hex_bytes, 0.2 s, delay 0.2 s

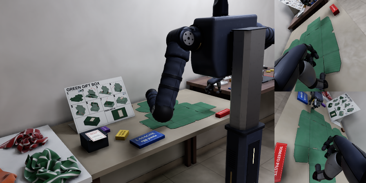R 486 536 1632, -9 100 -3, -98 -9 -17, 27, tips 16 17 108, 16 75 107, 6 43 74, -10 40 66, -21 39 59. L 149 603 1413, 7 99 8, -67 10 -74, 28, tips 16 -17 108, 16 -76 108, 6 -43 74, -10 -40 66, -21 -39 60. Base. Camera 658, -2 28 96, 100 7 0

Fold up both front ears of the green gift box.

80F8089647EE8057B7B5480080080080080080080080080080080080080080080080280584A800800800B4F800800800800800800800800800800800800800800800800800800
